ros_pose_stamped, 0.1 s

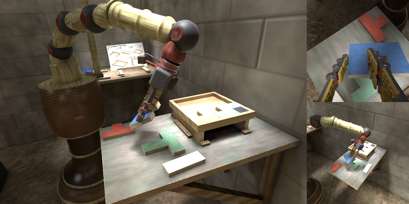R 714 197 144, -32 -37 -87, -73 68 -2, 43. Camera 1201 -8 411, -82 41 -40, 47 88 -6
pose: {position: {x: 0.7138, y: 0.1968, z: 0.1437}, orientation: {x: 0.385, y: -0.888, z: 0.108, w: 0.229}}
gripper: {position: 0.0432}

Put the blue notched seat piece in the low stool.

pose: {position: {x: 0.7043, y: 0.2354, z: 0.1628}, orientation: {x: 0.262, y: -0.952, z: 0.048, w: 0.151}}
gripper: {position: 0.0329}
